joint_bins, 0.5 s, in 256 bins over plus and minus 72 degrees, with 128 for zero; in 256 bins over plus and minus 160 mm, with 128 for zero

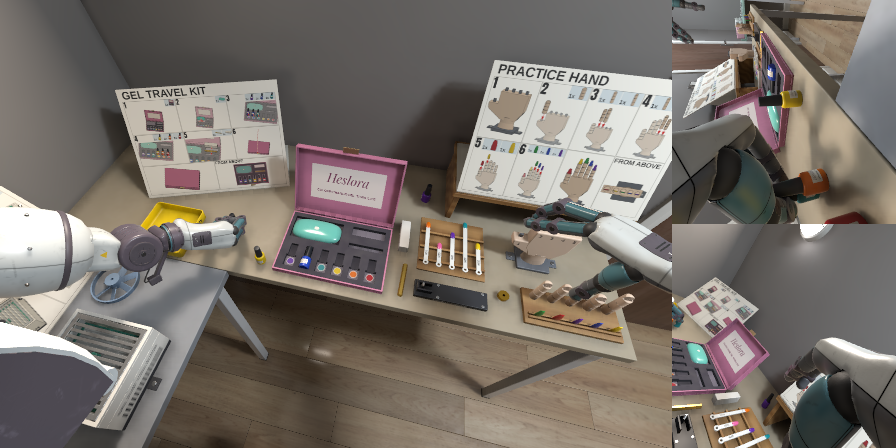R joints -12 53 17 132 78 -46 -23, 482 -301 252, 31 28 -91, 68 60 42, 119, tips 21 -14 152, 30 130 154, 6 130 155. L joints 49 79 -87 109 -95 -16 90, 551 400 50, 83 13 -54, -15 99 0, 2, tips 21 -42 154, 24 -75 155, 9 -54 93. Torso joints 552. Base. Head 13 54. Camera 121 16 742, 57 13 -81, 22 -98 0

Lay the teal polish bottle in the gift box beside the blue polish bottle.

128 128 128 128 128 128 128 255 128 128 128 128 128 128 128 128 128 129 130 130 132 137 132 121 0 128 121 126 128 134 126 128 128 123 128 128 128 128 128 128
